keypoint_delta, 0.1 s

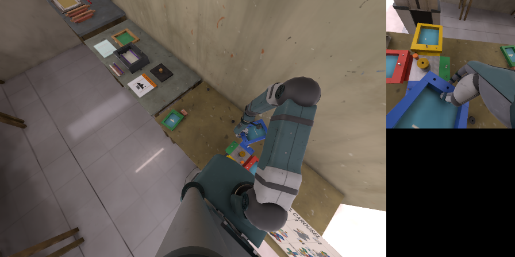R 348 854 280, 53 83 -19, -84 49 -23, 13, tips 17 28 124, 17 67 125, 6 45 63. Base. Camera 1852, 0 93 36, 100 0 0

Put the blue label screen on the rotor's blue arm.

R519501486478515503499500503t503527490i503473490m500500500 B500500500
